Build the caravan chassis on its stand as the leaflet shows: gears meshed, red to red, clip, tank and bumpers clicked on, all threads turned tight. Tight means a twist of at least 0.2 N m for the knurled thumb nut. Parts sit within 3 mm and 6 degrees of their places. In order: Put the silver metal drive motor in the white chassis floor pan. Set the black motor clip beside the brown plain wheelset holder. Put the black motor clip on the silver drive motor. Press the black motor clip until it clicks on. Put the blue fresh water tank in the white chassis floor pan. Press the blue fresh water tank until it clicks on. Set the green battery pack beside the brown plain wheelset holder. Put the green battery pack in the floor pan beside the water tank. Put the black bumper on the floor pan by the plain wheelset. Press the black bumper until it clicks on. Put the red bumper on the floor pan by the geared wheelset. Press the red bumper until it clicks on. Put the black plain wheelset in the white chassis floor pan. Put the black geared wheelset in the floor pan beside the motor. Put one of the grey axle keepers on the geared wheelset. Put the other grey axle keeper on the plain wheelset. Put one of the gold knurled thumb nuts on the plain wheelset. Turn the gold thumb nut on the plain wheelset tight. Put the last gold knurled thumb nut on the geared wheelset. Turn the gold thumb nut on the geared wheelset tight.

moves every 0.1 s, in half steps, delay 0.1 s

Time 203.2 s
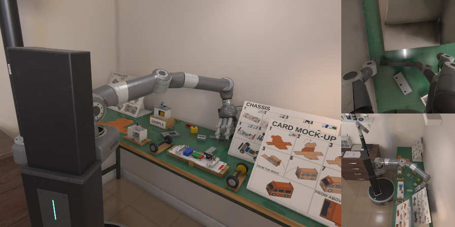C519 R597617528522595478431499428093t500439676i530609669m500555678r470609669e489545511

Rt500503500i500503498m500495500r500503498
Rt500504501i500498501m500494500r500497501
R496498501t500505501i500494504m500493500r500495504
R478492509t500506500i500493505m500492500r500493505
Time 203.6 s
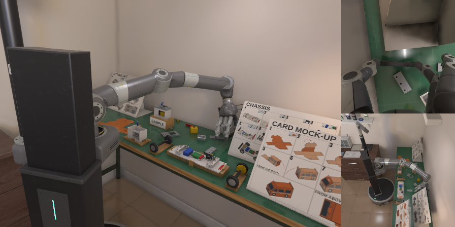C519 R597617528521595478431499428093t500439676i530612667m500555678r470611667e489545511

R455484516i500493504r500493504
R435476515503498497500t500505500m500493500r500498501
R425472512507498495500t500504500i500498501r500499500
R423470506509498496500t500503500i500502499m500495500r500501499
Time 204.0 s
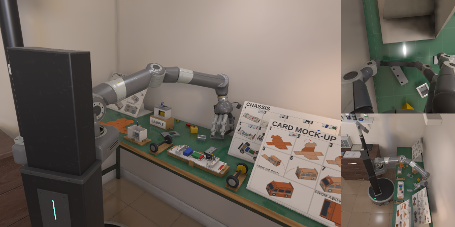C519 R586613531523595481432502427092t500440676i530604672m500555678r470606671e473533520

R434474491515496494500i500504498r500502499
R446478476520496492500i500505497m500496500r500504497
R449478473522496491500t500503500i500505497r500505497
R446478472524494491500i500505497r500505497
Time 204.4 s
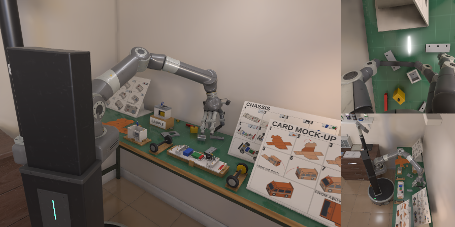C519 R572608529529595495435516426092t500439676i530608669m500555678r470608669e456514520

R441478463528492489500m500495500e439412459
R436478452530492488500i500501499r500501499e439420455
R434478446527492487500r500499500e445422446
R422484438522494489500i500499500e446424438
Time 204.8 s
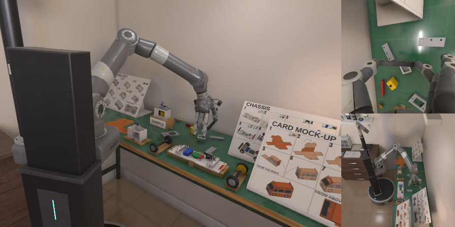C519 R559603521538591517442538428092t500439676i530612667m500555678r470612667e442495509

R410490430513494495500e441434437
R404498430498496501500e437450449
R403506433485498506500e433470470
R405516434468498512500e423506517
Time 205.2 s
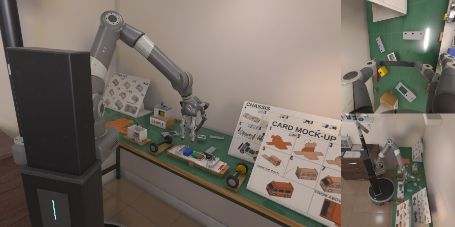C519 R539601506541588524446544428092t500439676i530611667m500555678r470611667e428483497

R408524435455500517500e416548565
R412530440446504521500
R423536446447506523500
R453542462462504517500
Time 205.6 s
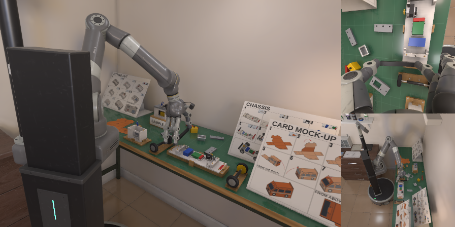C519 R518607491529595494442512419092t500439676i530611667m500555678r470611667e411496513

R482542481480502508500
R495526493
hold
R500500500
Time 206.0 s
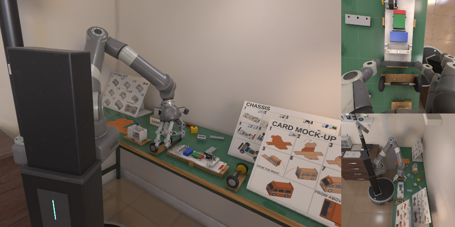C519 R514614487524595481441498419092t500439676i530611667m500555678r470611667e411502518

hold
hold
hold
hold
R501510497
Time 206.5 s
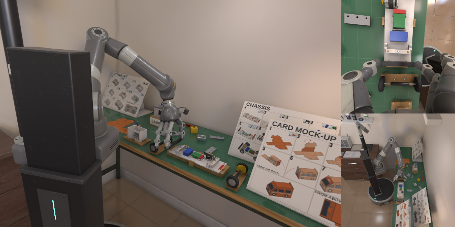C519 R514614487524595481441498419092t500439676i530611667m500555678r470611667e411502518

R501518497499500498500
R501520497
R500518500
R500514500
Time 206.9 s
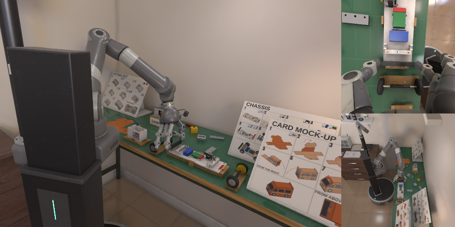C519 R514617487524595480441498419092t500439676i530611667m500555678r470611667e413504519

R498510501
R499510498
R499510498t500504500i500499501m500494500r500499501
R500506500
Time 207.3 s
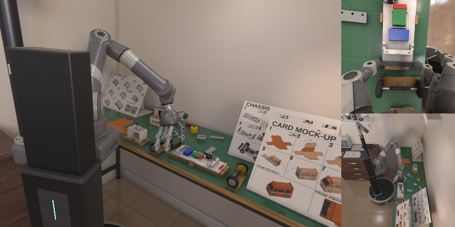C519 R514620487524595480441498419092t500439676i530611667m500555678r470611667e414505520

hold
hold
hold
Rt500502500m500497500
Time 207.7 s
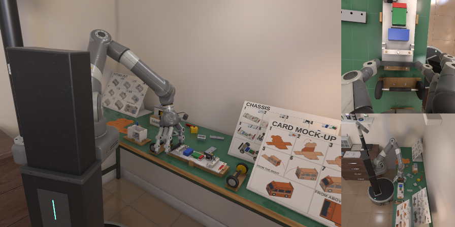C519 R514620487525595480441498419092t500440676i530610668m500555678r470610668e414505520

Rt500499500m500499500
Rt500498500m500502500
Rt500497500m500503500
Rt500496500m500504500
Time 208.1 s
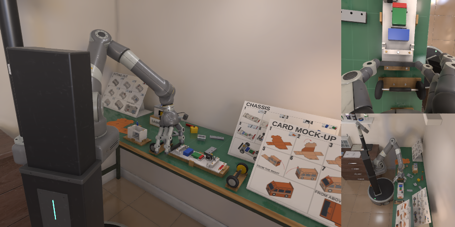C519 R514620487524595480441498419095t500438676i530610668m500556678r470610668e414505520

Ri500501499m500504500r500501499
Rt500499500i500507495m500504500r500507495
Ri500511492r500511492
Ri500511492m500501500r500510493
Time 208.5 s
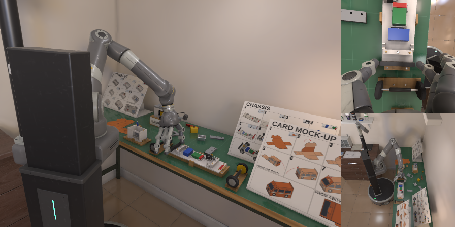C519 R514620487524595480441498419102t500436676i530614665m500561678r470614665e414505520

Ri500507494r500507494
R500494500i500504496r500504497
R500486500
R500478500r500502498
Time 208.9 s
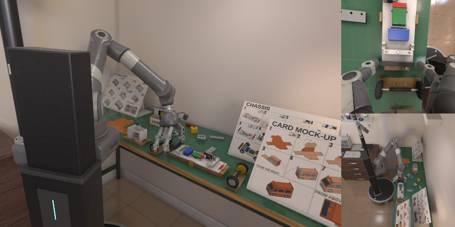C519 R514620487524595480441498419102t500436676i530623658m500561678r470624658e413504520

R502472499i500501499
R500476500
R500488500i500501500
hold
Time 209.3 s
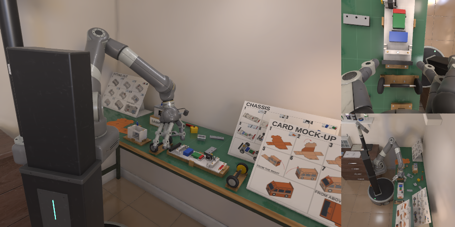C519 R514614487525595480441499419102t500436676i530624657m500561678r470624657e411503518

hold
R500500500501500502500t500509500m500492500
R500500500503500503500t500512500m500488500
R502500499504500505500t500511500m500488500
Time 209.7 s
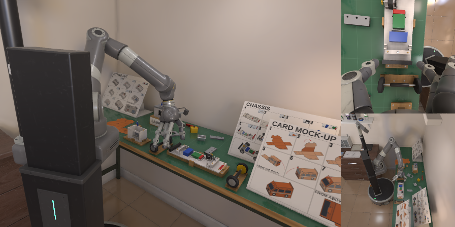C519 R514614487524595481441498419095t500440676i530625657m500558678r470625657e412502518

R502498499505500507500t500507500m500488500
R502498499507500508500t500505500m500488500
R502500499508500510500t500506500m500495500
R501500497509500512500t500511500m500495500
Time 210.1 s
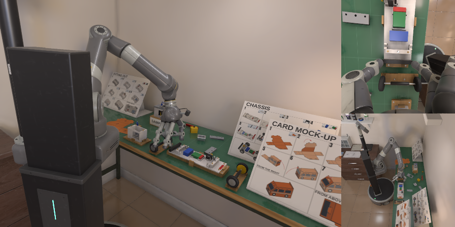C519 R514614487519597485441499419071t500449676i530625657m500543678r470625657e418498515

R502498499509500512500t500503500m500495499r500499501
R502498499509500512500t500510499i500497503m500481497r500495504
R502500499509500512500t500505500i500499500m500498500r500501500
R501500497509500512500t500511499i500498501m500489498r500498502
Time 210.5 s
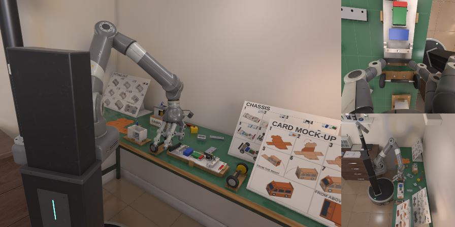C519 R514614487510599492441499419052t500457676i530624658m500532677r470622659e426494511

R501498497509500512500t500501500i500502498m500508501r500502498
R502498499508500510500r500501499
R502498499507500508500
R500500500504500505500
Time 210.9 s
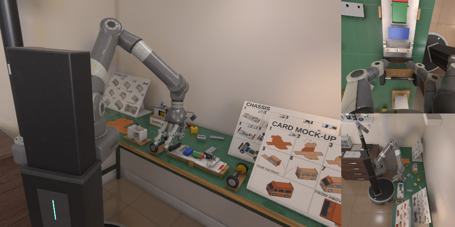C519 R514614487502600498441500419053t500460675i530625657m500537677r470624657e432492507

R500500500503500503500
R500506500
R502512499
R500516500
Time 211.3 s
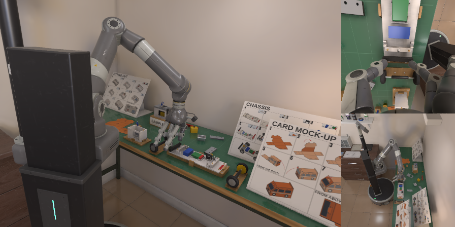C519 R514615487500600500441500419055t500460675i530625657m500538678r470625657e434492507

R499514498
R499512498
R500514500m500500501
R500518500t500500501
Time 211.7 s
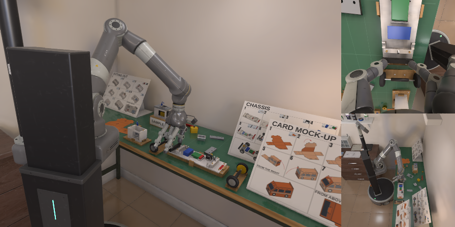C519 R514617487500600500441500419056t500459675i530625657m500538677r470625657e436492508

R500520500
Rt500501501i500499501m500498501r500499501
Rt500505500i500495504m500493500r500495504
Rt500507499i500493506m500489499r500493506
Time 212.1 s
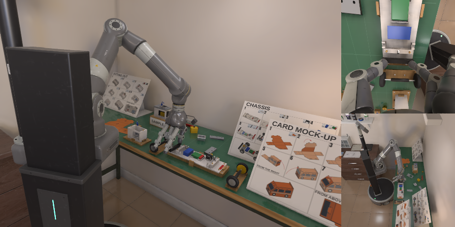C519 R514617487500600500441501419055t500460675i530623658m500538677r470623658e436492508

Ri500492506m500490499r500492506
Ri500492506r500492506
Ri500492506r500492506
Rt500505500i500493505m500493500r500493505
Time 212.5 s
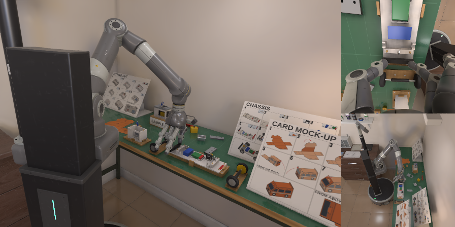C519 R514617487501600501441501419053t500460675i530614665m500537676r470614665e436492508

R498510501t500502500i500499500m500497501r500499500
R497502499t500496501i500508494m500504502r500508494
R497490499t500492501i500513490m500510502r500512491
R498478501t500491500i500510493m500511501
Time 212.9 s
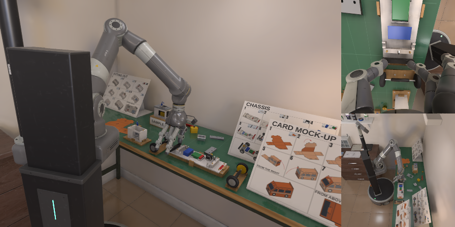C519 R514617487500600500441500419058t500458676i530618662m500539678r470618662e435492507

R500470500t500494500i500507495r500507494
R502470499
R501478502r500503498
R500488500
